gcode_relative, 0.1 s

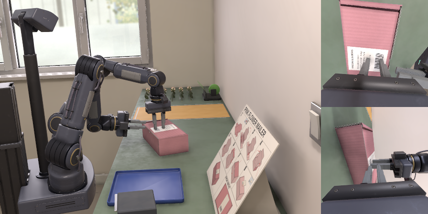R 423 7 105, 98 -2 -17, 17 -1 98, 13. L 497 -7 91, 1 0 -100, -100 -3 -1, 28. Base. Camera 92 -1599 602, 25 94 -25, 96 -27 -5

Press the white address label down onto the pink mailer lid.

T2 G91 G1 X0.0 Y0.0 Z0.0 A0.0 B0.0 C0.0 S27.7
